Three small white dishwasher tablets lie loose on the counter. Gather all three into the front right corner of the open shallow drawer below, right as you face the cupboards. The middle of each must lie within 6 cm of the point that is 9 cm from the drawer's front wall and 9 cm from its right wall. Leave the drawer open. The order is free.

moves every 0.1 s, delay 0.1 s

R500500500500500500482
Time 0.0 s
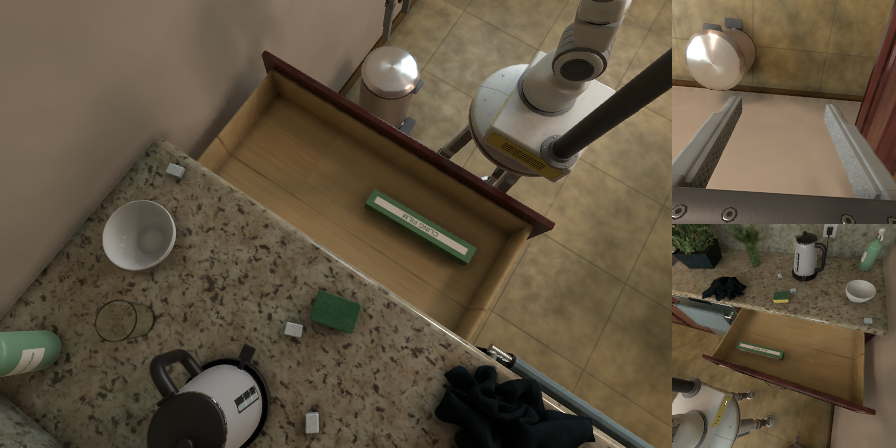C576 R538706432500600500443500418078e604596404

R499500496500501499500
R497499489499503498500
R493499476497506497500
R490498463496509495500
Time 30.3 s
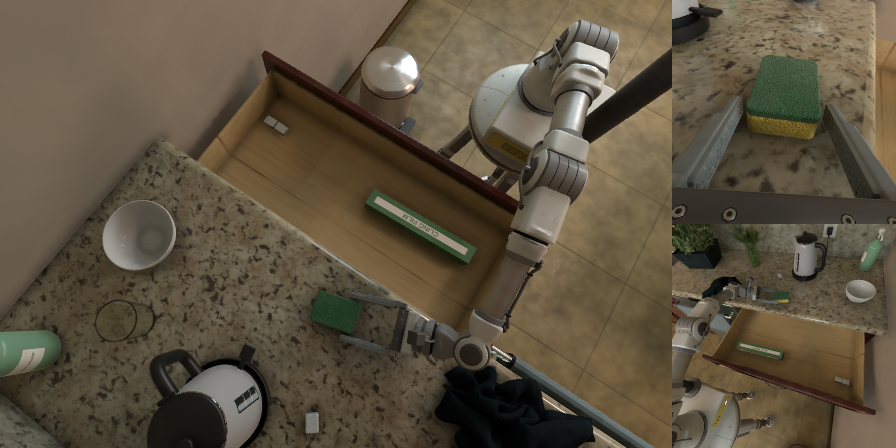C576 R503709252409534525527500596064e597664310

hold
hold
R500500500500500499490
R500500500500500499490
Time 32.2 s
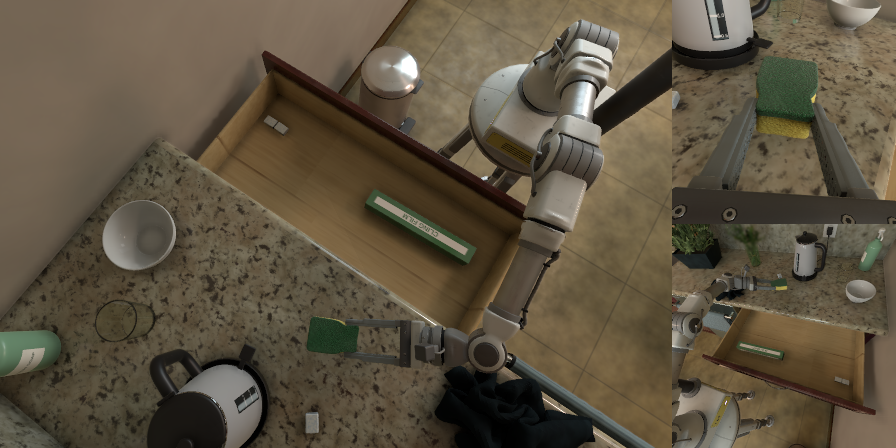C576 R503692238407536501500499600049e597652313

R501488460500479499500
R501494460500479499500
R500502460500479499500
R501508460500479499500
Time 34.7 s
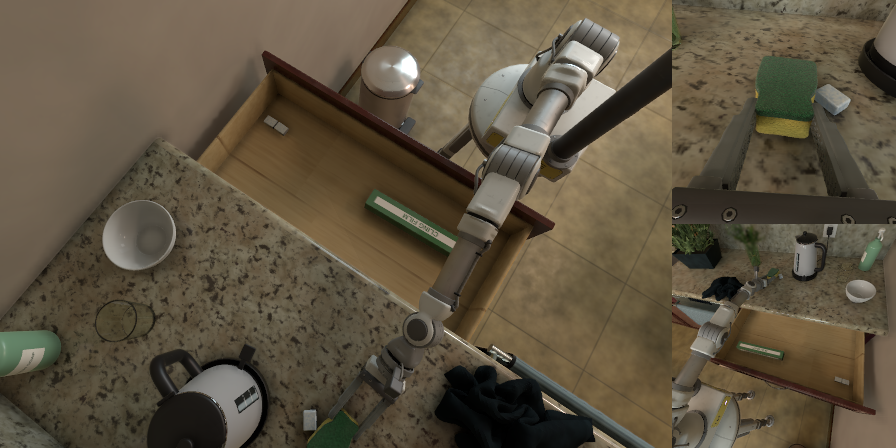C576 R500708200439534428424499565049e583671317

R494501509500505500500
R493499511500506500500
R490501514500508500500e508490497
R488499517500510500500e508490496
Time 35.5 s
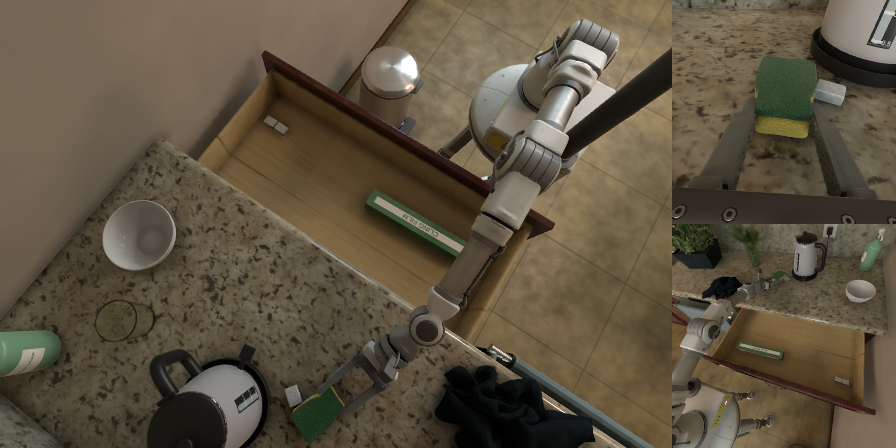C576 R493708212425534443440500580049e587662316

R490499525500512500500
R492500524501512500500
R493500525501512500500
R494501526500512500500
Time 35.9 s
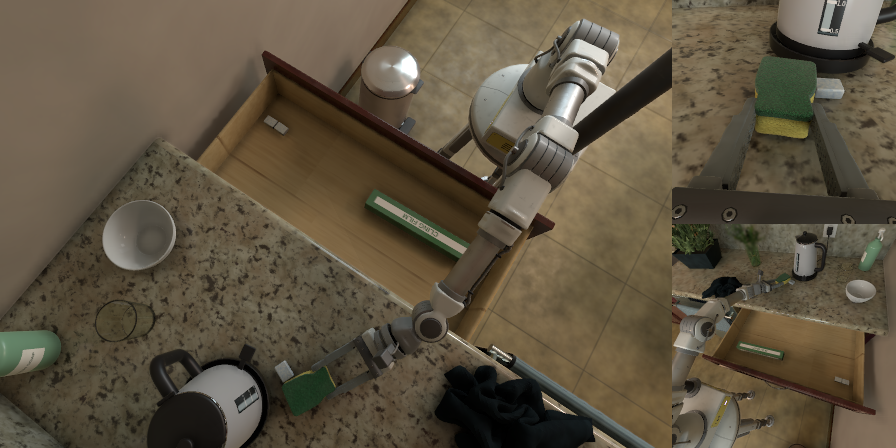C576 R489707222416534457454499589049e589658316

R494501530500511500500
R494500533500509500500
R493500536500507500500
R494500535500505500500
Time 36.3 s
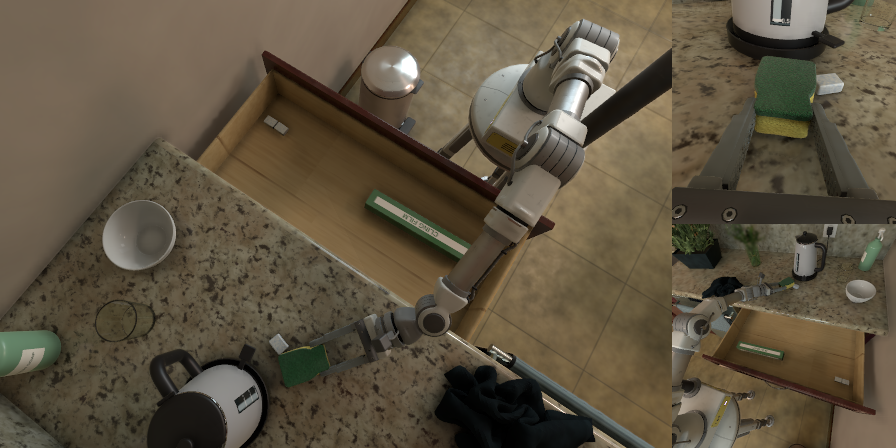C576 R487708236411534470468500595049e591651317

R495500534500504500500
R495500533e507480506
R495500530e506483505
R495500525501501500500
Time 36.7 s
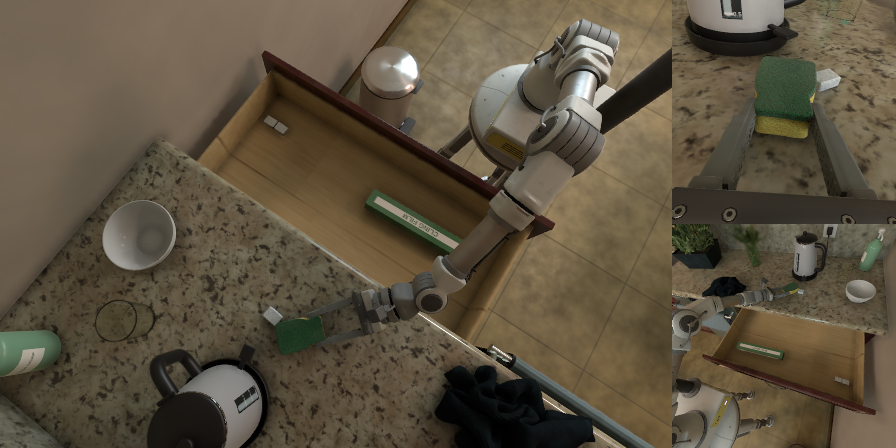C576 R485708248410534473471500596049e594642319

R497500516
R499500510500501500500
R503499503500502500500
R508498498500503500500
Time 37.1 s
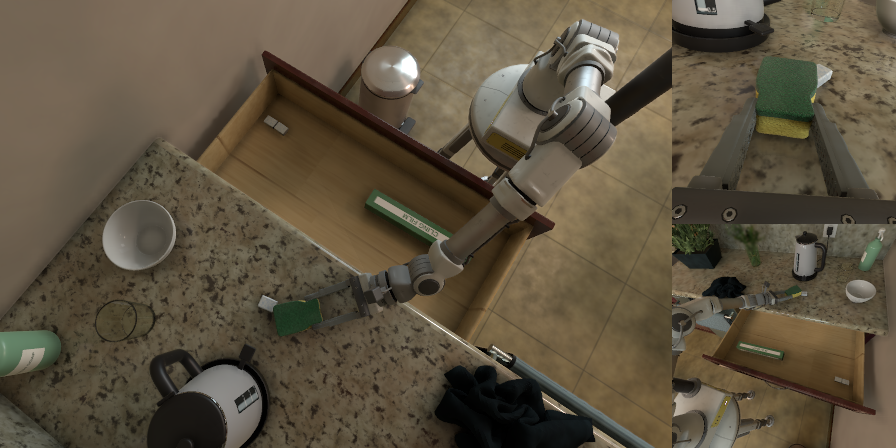C576 R484707255410534474472500596049e594640320

R516497494500507500500
R522497494500511500500
R528499495500515500500
R528500499500517500500
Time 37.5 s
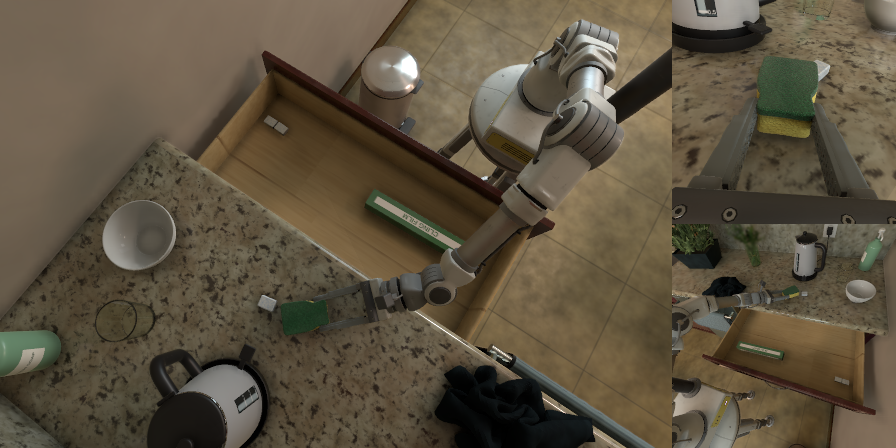C576 R491706252407534484483500599049e598641318

R527501500500517500500
R522503501500515500500e501516492
R517505501500512500500e497516494
R513505502500510500500e497515495
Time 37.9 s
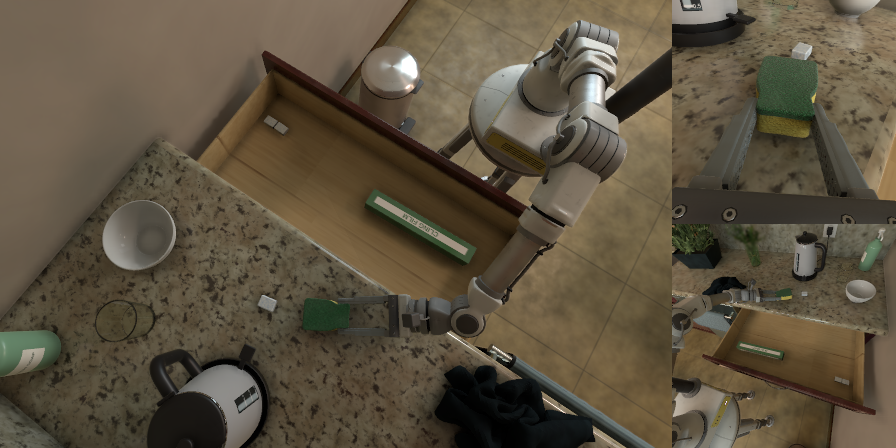C576 R502707252406534505506500600049e599647314

R510504501500507500500
R506504501500504500500
R502502501
hold
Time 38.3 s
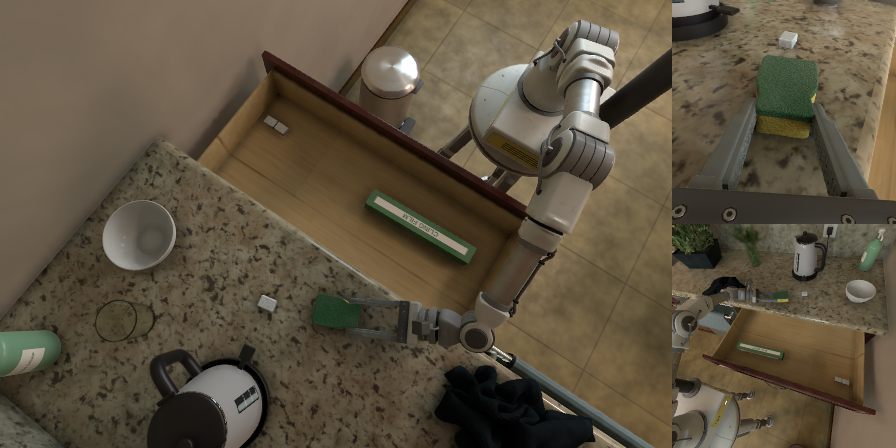C576 R505709253407534514514500599049e600650313

hold
hold
R500500500500500500531
hold
hold
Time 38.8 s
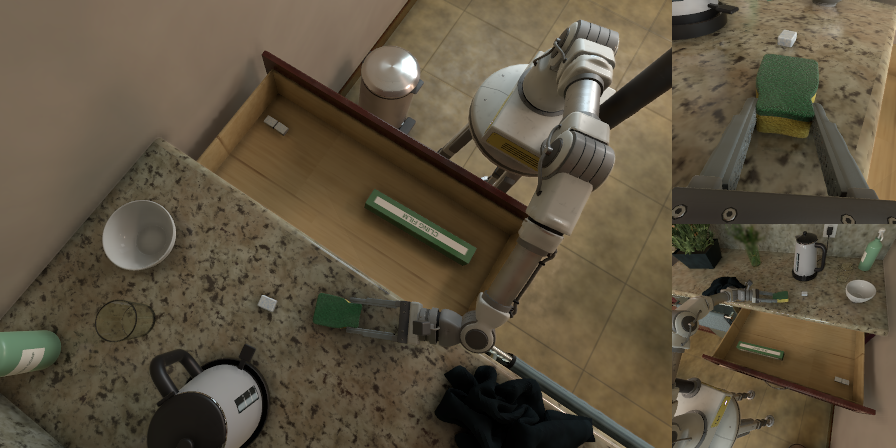C576 R505709253407534514514500599060e600650313

hold
hold
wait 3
R501496500
R502490499500499500500
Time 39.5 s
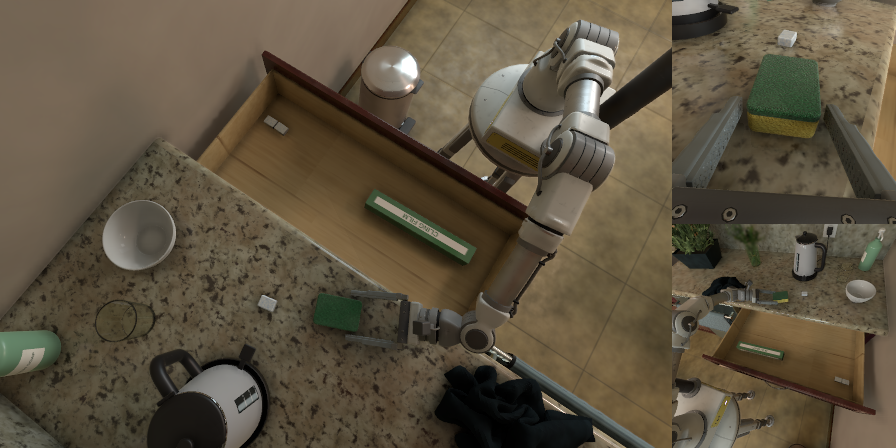C576 R505709253407534514514500599080e600650313

R501482498500496499500
R498474498500492498500
R492471498500487498500
R487473497500484497500
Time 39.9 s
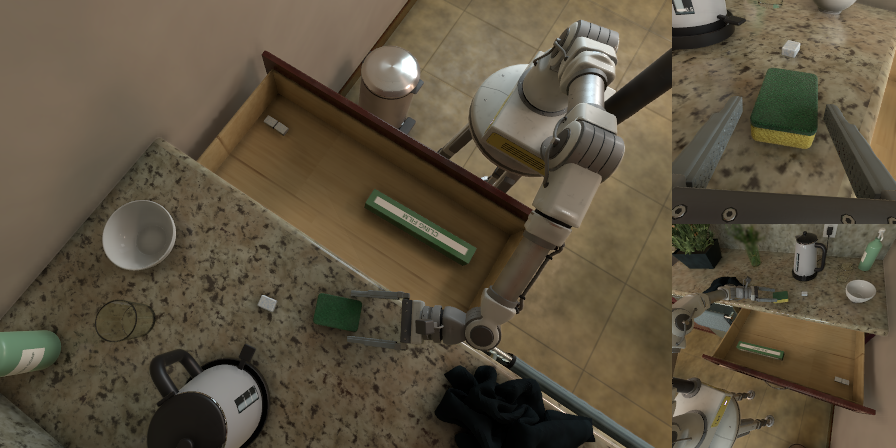C576 R505700252407535506507500600080e600639318

R482477497500481496477
R481480498500480496500
R479484500501480496500
R478489500501481497500
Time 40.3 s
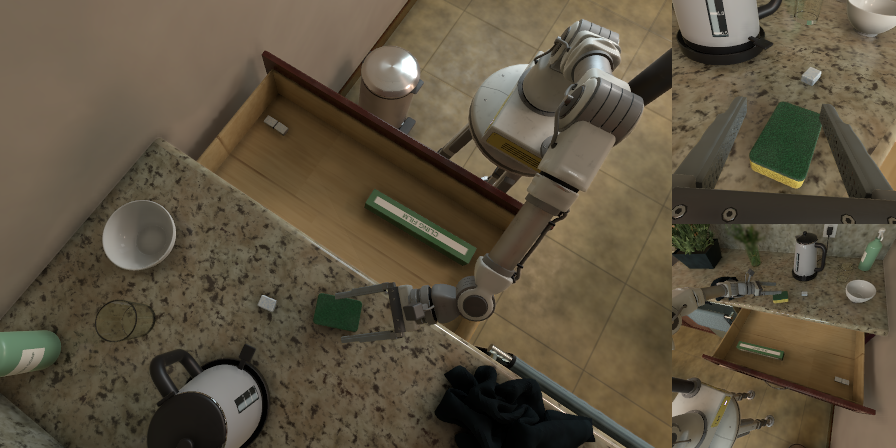C576 R498691251410540482480500598058e596627328

R475494502501480497500
R472500504502480496500
R469504505502480496500
R468507503502480497500
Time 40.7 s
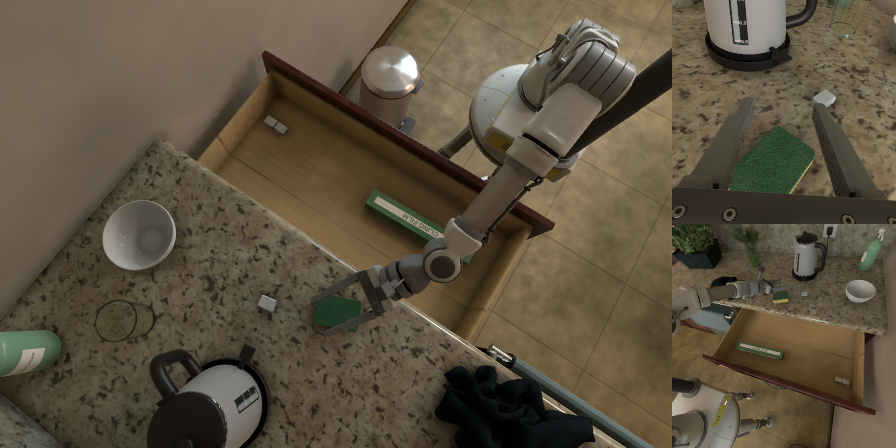C576 R487690252420545460454499589057e588624337

R468510503501480498500
R468511504501480498500
R467514508500480499500
R471516508500480500500
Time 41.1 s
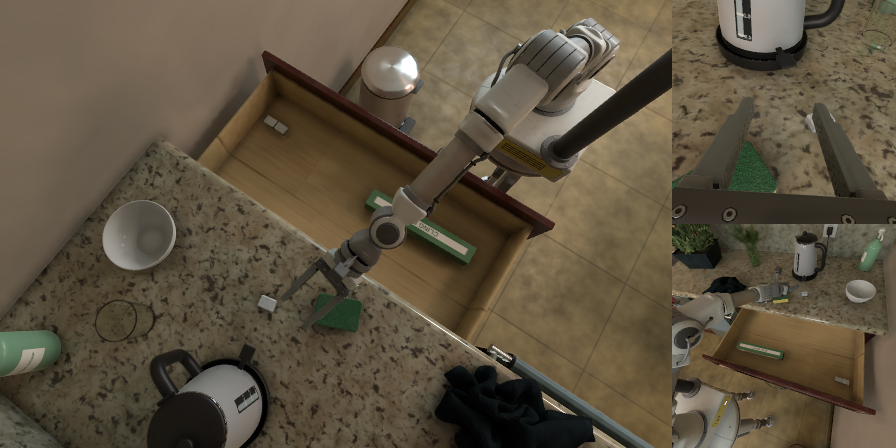C576 R474694255436548440432499573057e573632346

R471517513498481501500
R479517510497483502500
R483516510497487502500
R490511506497491501500
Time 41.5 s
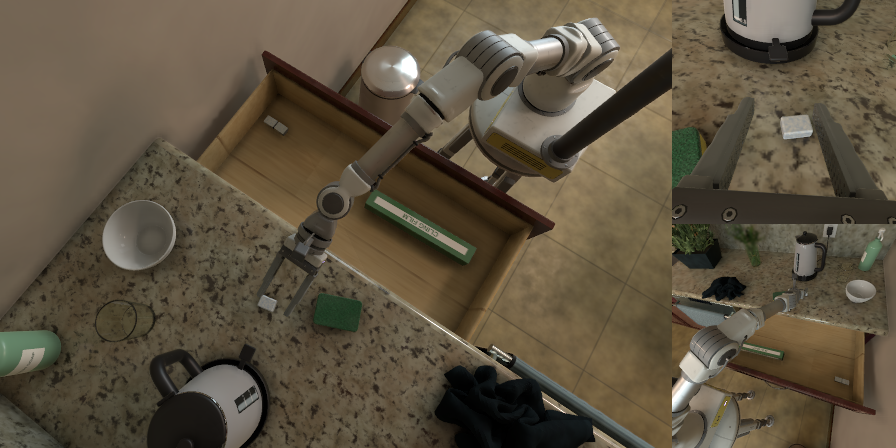C576 R463702260453546424415499552057e559645356

R495505503
R498502502499498500500
hold
hold
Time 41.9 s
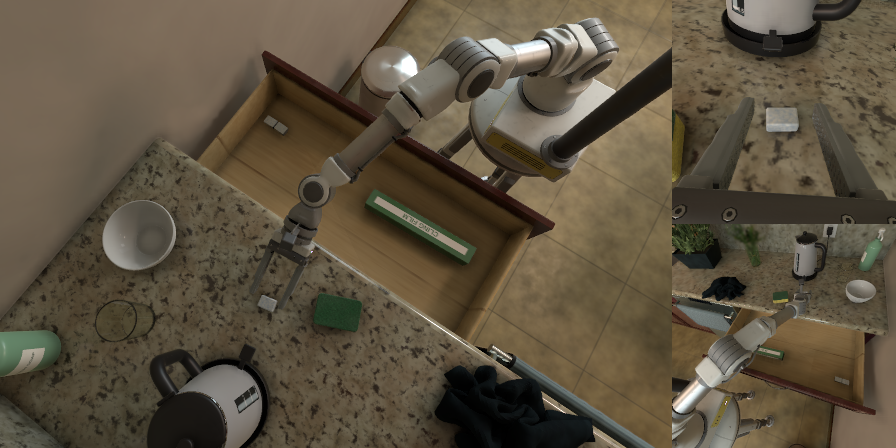C576 R462703261457544421412500548057e557649357

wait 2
R500500500
R499503499
R498509496
R497514494
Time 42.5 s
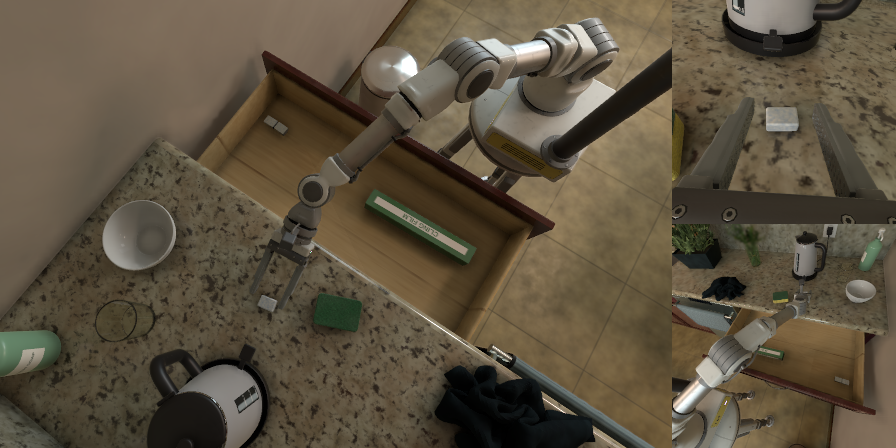C576 R462705260457544421412500548057e556650356

R497514493
R497511495
R499508497
R499504499500500500474
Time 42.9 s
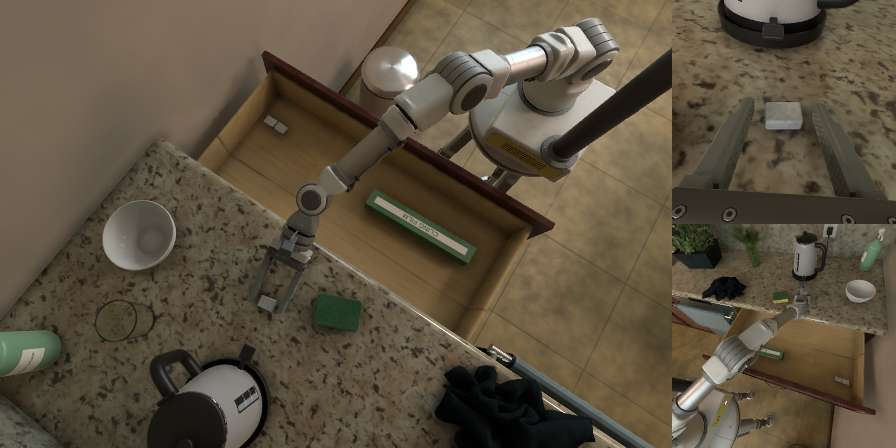C576 R461710258457544421412500548057e556656354

R499502499
hold
R500500499
hold
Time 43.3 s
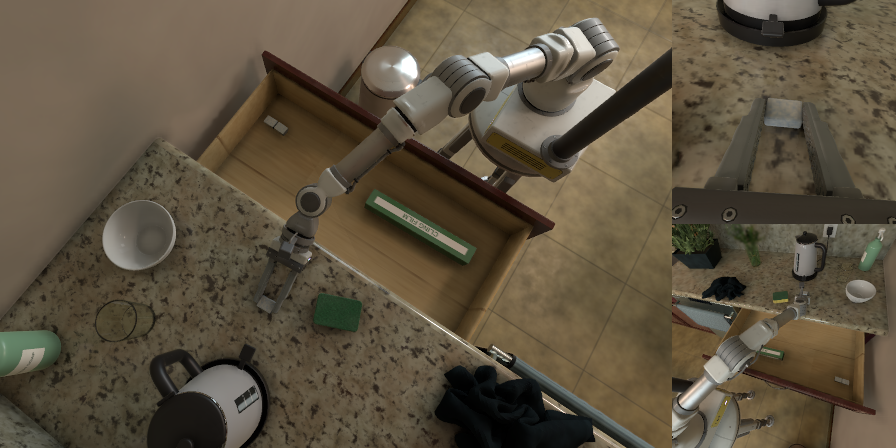C576 R461710258457544421412500548035e556656354

hold
R500499500500500500494
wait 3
R500495502500501500500
R500489506500502500500
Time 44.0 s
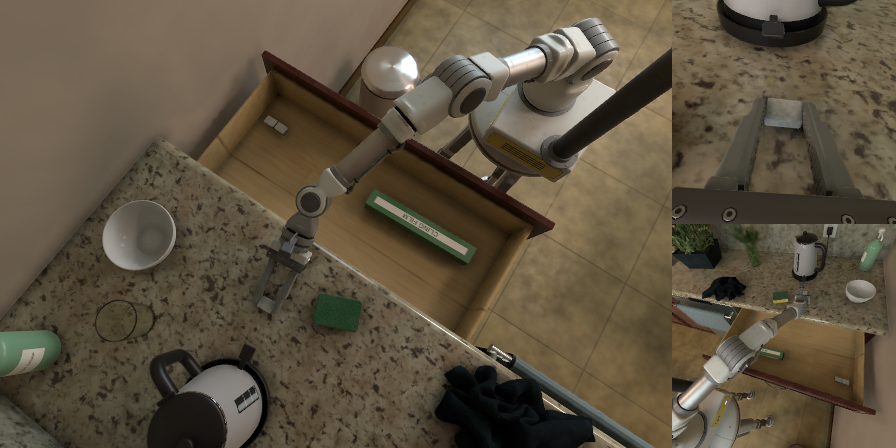C576 R461710258457544421412500548035e556656354

R499482517501506500500
R497479529502511499500
R497480541503516498500
R497485548503519498500
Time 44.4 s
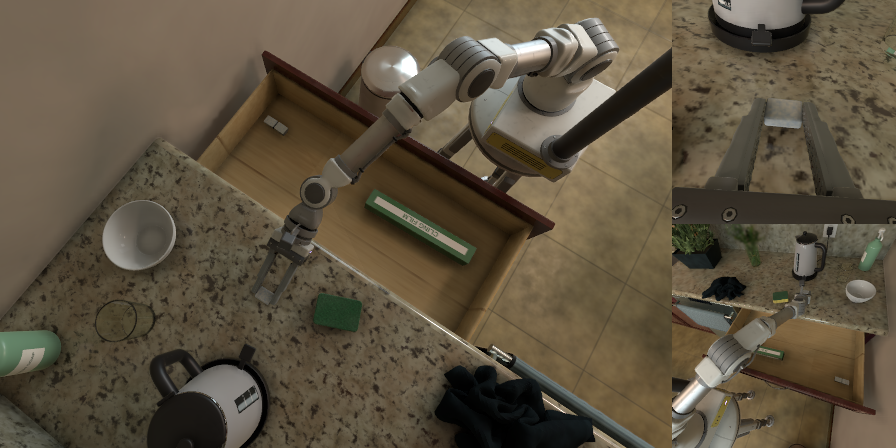C576 R460702269446546429420500560035e559641361

R497491552503520498500
R497496553502520497500
R498499553502520497500
R499501555502520498500
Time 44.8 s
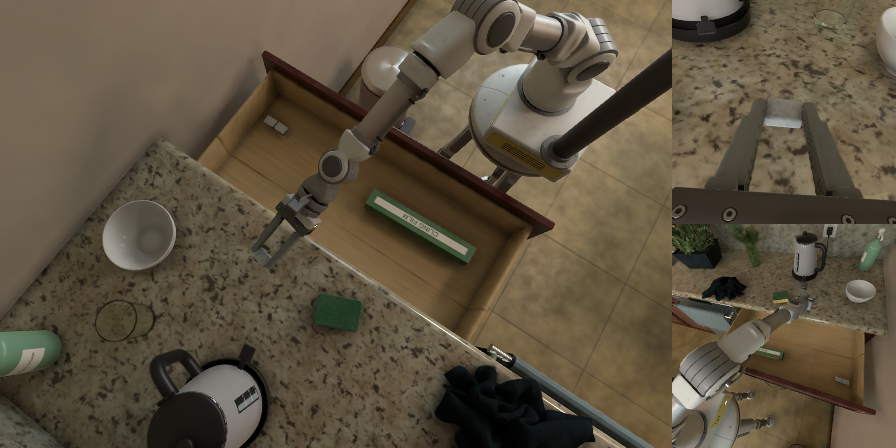C576 R459699290431550448440500580035e560631376

R500507556501520499500
R500512558500520500500
R502517557500520500500
R503520557500520500500
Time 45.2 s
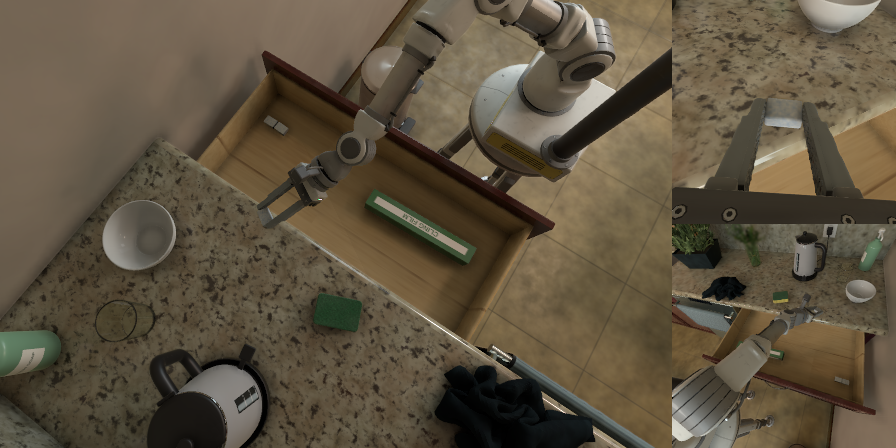C576 R460703313419551470465500594035e560628389

R504526555500521500500
R503529553500521501500
R503531550501521501500
R503532550501520501500
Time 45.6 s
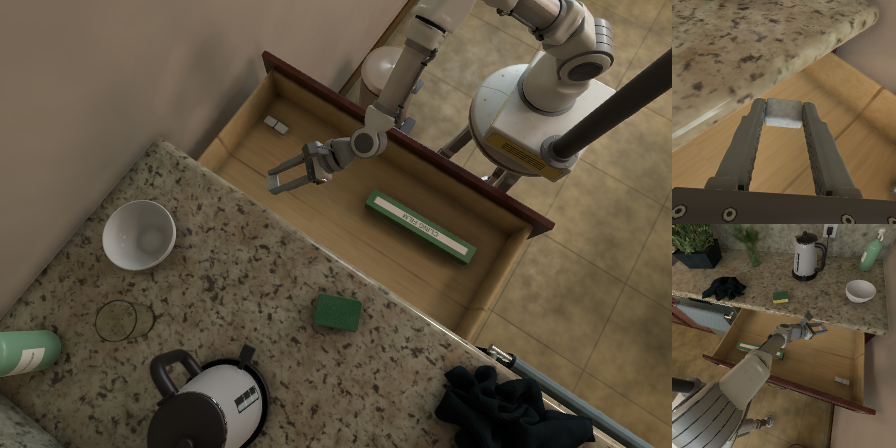C576 R462714335414550495494500600035e559631393

R504534549500520502500
R503536551500521502500
R503536549500521502500
R503537549501520502500
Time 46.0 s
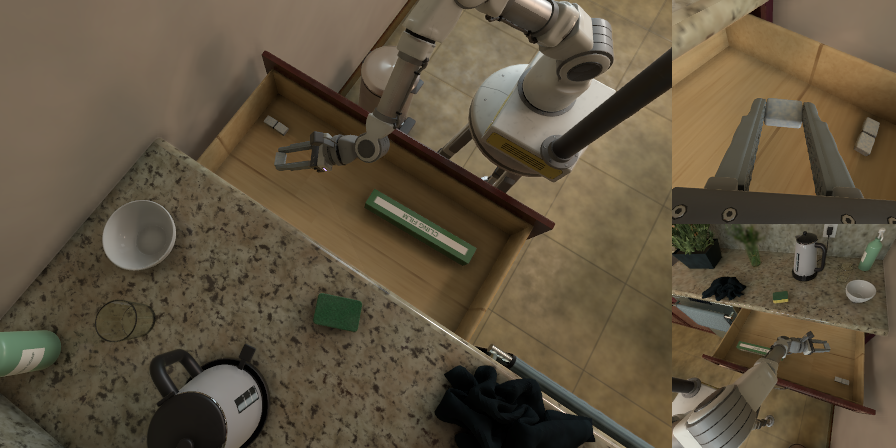C576 R464728356414548520522500597035e554639394

R504539548501520502500
R503538545501519502500
R503537540501517502500
R502534534501514502500
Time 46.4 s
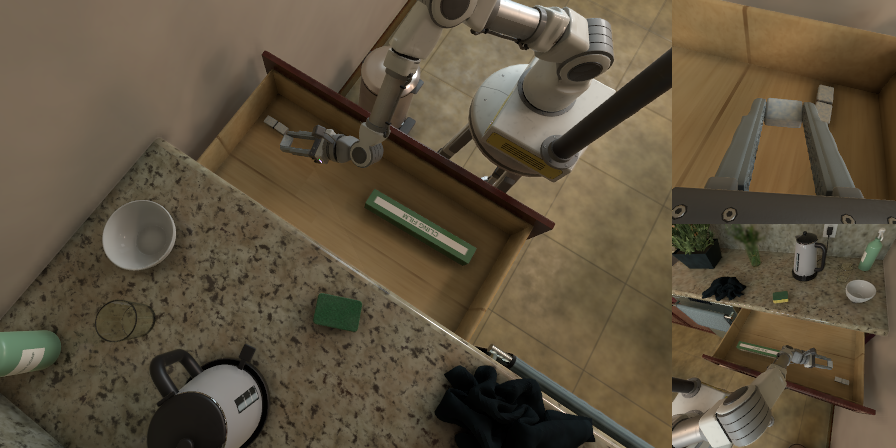C576 R466742372420545540545500589035e549652394

R501528525501510501500
R500524518501507501500
R499517510500504500500
R499511505
